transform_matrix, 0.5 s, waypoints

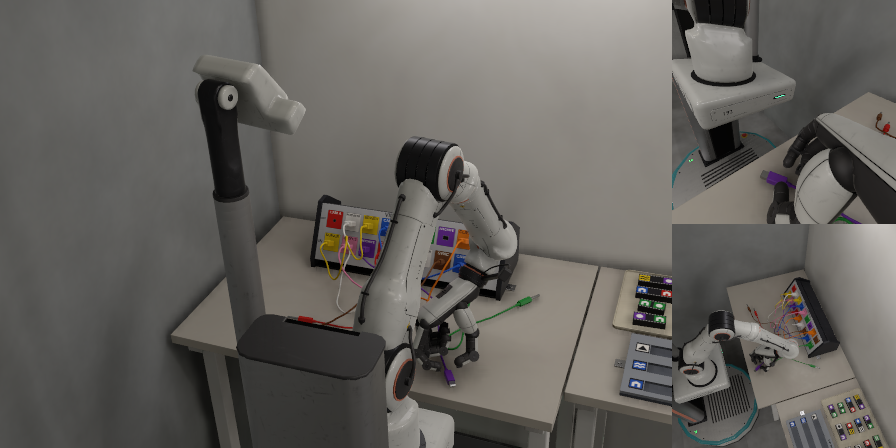R 371 -44 21, -36 -22 -91, -51 86 -1, 13, tips 24 43 154, 25 91 157, 9 62 105, -14 57 94, -30 55 84. Base. Camera -960 -418 1178, 79 36 -50, 38 -92 -7
matrix: -0.784 -0.508 -0.357 0.371 -0.459 0.861 -0.218 -0.044 0.419 -0.007 -0.908 0.021; gripper: 0.013; thumb: 0.024 0.043 0.154; index: 0.025 0.091 0.157; middle: 0.009 0.062 0.105; ring: -0.014 0.057 0.094; little: -0.030 0.055 0.084
base: 0.000 0.000 0.000

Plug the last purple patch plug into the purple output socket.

matrix: -0.782 -0.511 -0.357 0.369 -0.461 0.860 -0.220 -0.044 0.419 -0.008 -0.908 -0.001; index: 0.024 0.091 0.157; middle: 0.009 0.062 0.104
